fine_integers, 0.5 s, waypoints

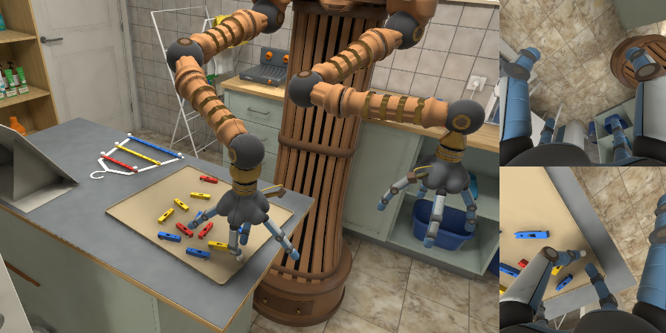R 780 -71 57, 0 0 -100, 100 -1 0, 20, tips 0 -20 179, 146 0 157, 0 20 178, -146 0 157. L 580 377 150, 0 0 -100, 0 -100 0, 195, tips 0 110 179, 110 0 179, 0 -110 179, -110 0 179. Base. Camera 1440 141 704, -83 -25 -50, -32 94 6
77985,-7114,5704,22349,22063,-54,2012,0,-1996,17857,14624,7,15715,-22,1976,17834,-14597,9,15748,57958,37717,14966,31416,0,-28,19540,0,10976,17882,10982,0,17879,-1,-10983,17879,-10982,2,17879,0,0,0

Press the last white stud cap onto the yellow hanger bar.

78078,-7180,5333,22328,22068,10,2051,0,-1975,17878,14551,7,15753,-32,1972,17834,-14590,9,15755,57968,37718,14960,31411,0,-28,19540,0,10978,17881,10986,0,17877,-1,-10987,17877,-10984,1,17878,2,-12,1
